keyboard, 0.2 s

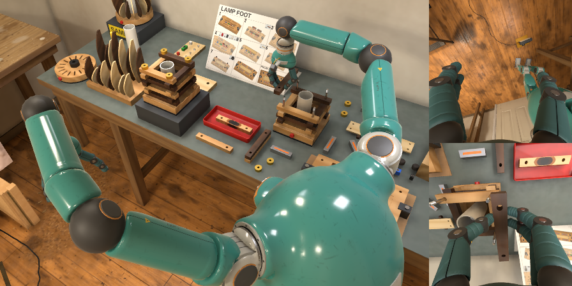R 204 903 1144, 1 100 -1, -83 1 56, 18, tips 0 -18 145, 12 17 147, -12 18 146. L -391 754 601, 0 100 1, 84 -1 54, 126, tips 0 75 145, 12 -74 147, -12 -74 147. Base. Camera 1112, -4 73 69, 100 5 0

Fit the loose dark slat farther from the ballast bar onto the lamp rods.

R> d6 f2 s5 x15
